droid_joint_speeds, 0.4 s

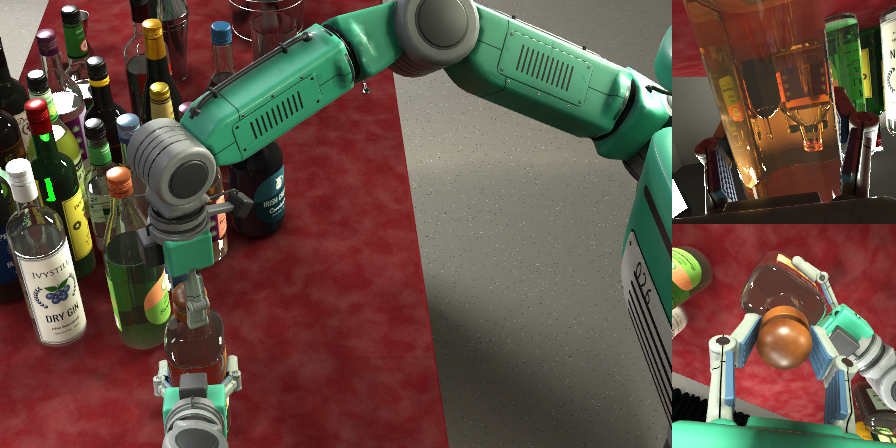R joints 120 5 45 59 -42 -76 11, 640 -130 223, 0 0 -100, -41 91 0, 42. L joints 72 5 98 51 -41 -41 -78, 639 -133 98, 6 -94 -34, 100 6 1, 73. Torso joints 403. Base. Camera 503 681 1068, -4 -75 -66, -100 4 1

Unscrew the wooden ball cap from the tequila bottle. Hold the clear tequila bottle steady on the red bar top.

[-0.11, 0.11, 0.30, 0.01, -0.30, -0.11, -1.96, 0.72, 0.00, 0.00, 0.00, 0.00, 0.00, 0.00, 0.00, 0.45, 0.000, 0.000, 0.000, 0.000]
